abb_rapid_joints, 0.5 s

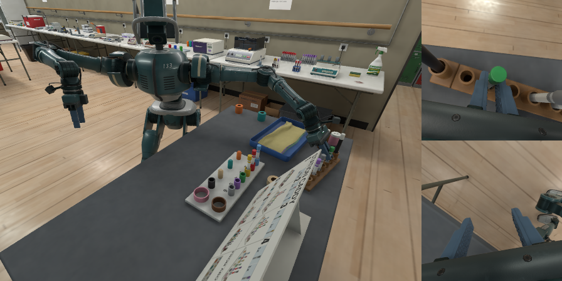R joints 127 57 -117 117 -79 80 -54, 427 -243 913, 18 0 -98, -92 -35 -17, 60. L joints 59 92 -75 66 71 -42 41, 388 799 803, 38 53 -76, 81 -59 -1, 12. Torso joints 256. Base. Camera 1140 371 1333, -83 -8 -55, -10 99 1
T_ROB_R: MoveAbsJ [126.9,56.7,-117.2,117.2,-79.0,79.6,-54.4], vmax, fine, tool0;
T_ROB_R: g_MoveTo 60.1;
T_ROB_L: MoveAbsJ [59.2,92.3,-75.3,66.2,71.3,-41.8,41.1], vmax, fine, tool0;
T_ROB_L: g_MoveTo 12.4;
Set_torso [256.2];
Set_base [0.0,0.0,0.0];

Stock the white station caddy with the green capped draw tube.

T_ROB_L: MoveAbsJ [60.0,92.8,-74.1,66.7,71.2,-43.5,40.3], vmax, fine, tool0;
T_ROB_L: g_MoveTo 9.9;
